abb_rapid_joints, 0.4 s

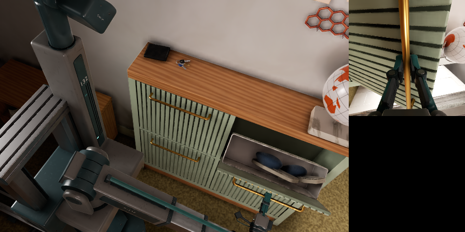R joints -8 64 124 124 103 -88 -27, 679 314 836, 0 98 18, 0 -18 98, 11. Torso joints 613. Base. Camera 441 -276 2031, -19 55 -81, 92 40 5
MoveAbsJ [-8.1,64.1,123.7,123.7,102.9,-87.7,-27.0], vmax, fine, tool0;
g_MoveTo 10.9;
Set_torso [613.2];
Set_base [0.0,0.0,0.0];

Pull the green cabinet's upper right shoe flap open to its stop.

MoveAbsJ [-6.1,60.9,132.5,132.5,106.5,-92.6,-29.3], vmax, fine, tool0;
g_MoveTo 0.0;
Set_base [0.1,0.0,0.0];
